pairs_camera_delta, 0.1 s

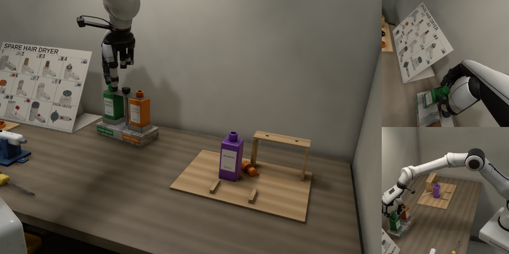R -264 -155 1155, -3 93 37, -32 -36 88, 39, tips 21 36 177, 34 97 178, 9 97 178, -14 57 93, -30 56 84. Base. Camera 1306, 4 -93 -37

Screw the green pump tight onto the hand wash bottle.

position x=+0 y=+3 z=+3 rotation rx=+0.6 ry=-16.9 rz=-6.3 grip=+1 thumb thumb_x=+0 thumb_y=+0 thumb_z=+0 index index_x=+0 index_y=+0 index_z=+0 middle middle_x=+0 middle_y=+0 middle_z=+0 ring ring_x=+0 ring_y=+0 ring_z=+0 little little_x=+0 little_y=+0 little_z=+0 | base forward=+0 left=+0 turn_left=+0.0
